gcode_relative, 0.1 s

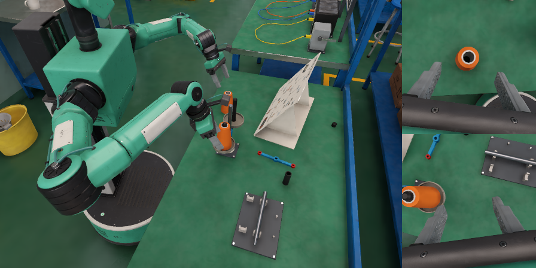R 548 -257 281, 43 8 -90, 20 -98 1, 68. L 536 231 177, 40 -16 -90, -40 -92 -2, 80. Base. Camera 580 -874 921, -10 70 -71, 99 12 -2

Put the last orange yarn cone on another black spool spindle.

T1 G91 G1 X-1.1 Y-22.8 Z2.5 A0.3 B-1.1 C-0.2 S67.9
T2 G91 G1 X1.4 Y-0.7 Z-5.3 A-0.1 B0.3 C0.0 S79.5
